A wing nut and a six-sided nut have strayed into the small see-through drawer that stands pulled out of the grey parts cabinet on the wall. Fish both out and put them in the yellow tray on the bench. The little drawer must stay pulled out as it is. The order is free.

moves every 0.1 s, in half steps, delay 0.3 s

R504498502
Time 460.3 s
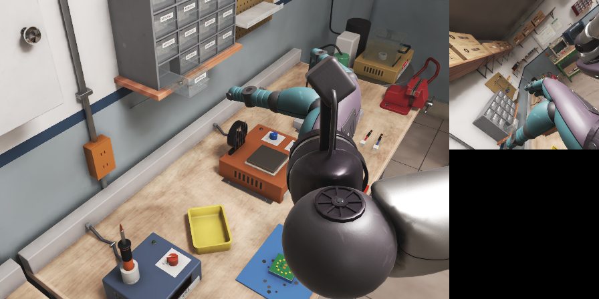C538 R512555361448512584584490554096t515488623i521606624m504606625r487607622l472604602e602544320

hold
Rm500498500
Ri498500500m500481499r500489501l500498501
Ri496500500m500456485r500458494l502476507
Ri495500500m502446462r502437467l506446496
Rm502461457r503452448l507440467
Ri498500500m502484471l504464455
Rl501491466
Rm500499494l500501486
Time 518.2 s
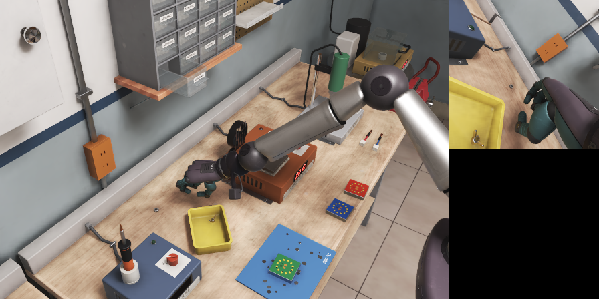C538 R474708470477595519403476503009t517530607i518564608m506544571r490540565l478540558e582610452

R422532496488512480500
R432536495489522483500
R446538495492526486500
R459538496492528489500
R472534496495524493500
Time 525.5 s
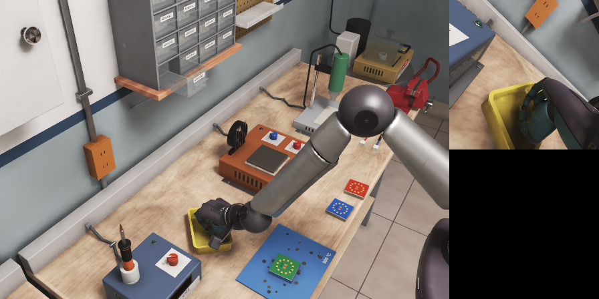C538 R487722448489597523428476565002t518534606i518558608m507544565r490541558l479541552e564604420

Rt500494501i499505499
Rt500495500i499506500m500499504r500500503l500499503
Rt500499499m500500506r500499504l500499504
Ri500502500m500500506l500499502
Rm500500505r500500502l500500502
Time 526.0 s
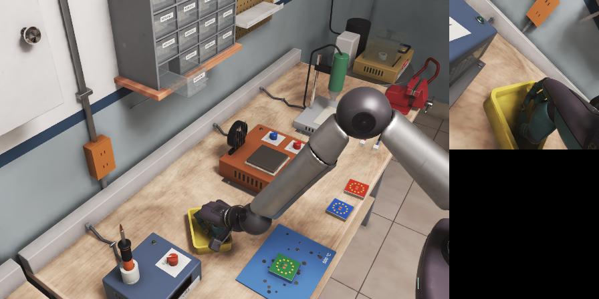C538 R487723448488597523428476565009t518529607i518562608m507544565r490541558l479541552e563605420

Rr500500502
Rr500500502
Rr500500502l500500502
Rr500500502
Rr500500502
Rl501500501
Rr500500501
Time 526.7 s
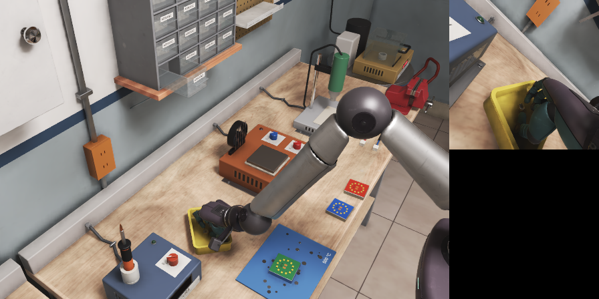C538 R487723448488597523428476565011t518529606i518565608m507543574r490540564l478540558e563605420

R504486500
R504472500t499494500i499506500l500499501
R505452498504500502500t497485505i497517506
R507436495504500505500t498482513i497524517
R512420491505500507500t499476517i499532514
R519408486509500509500t500473510
R527400481511500513500t501480503
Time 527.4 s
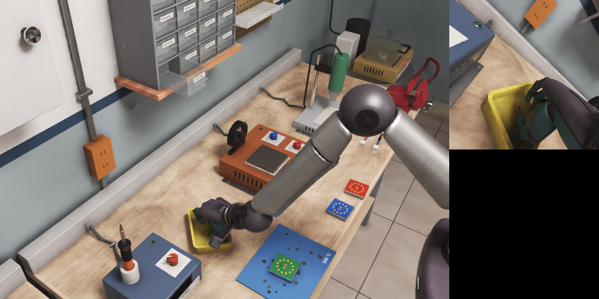C538 R487720448488597523428476565021t517522608i516573610m507543574r490540566l479539560e564603420

R533400473513500514500t499490499i500502499
R538402468513500514500
R543410464511500513500e556444474
R543424464509500512500
R542438466
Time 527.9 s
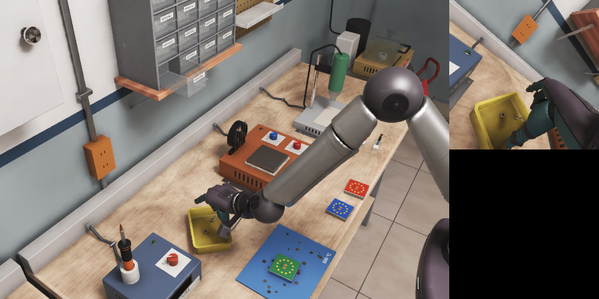C538 R490702445482594529430467563071t516488623i515605624m507543574r490540566l478539560e573591415

R535454474504500505500
R528468479
R518482487
hold
hold
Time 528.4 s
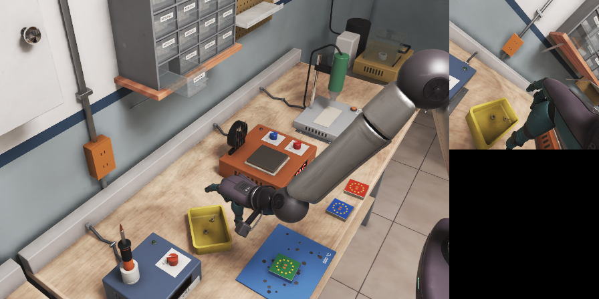C538 R498687439475590535433458561072t515488623i515605623m507543574r490540566l478539560e583581410

hold
hold
hold
hold
hold
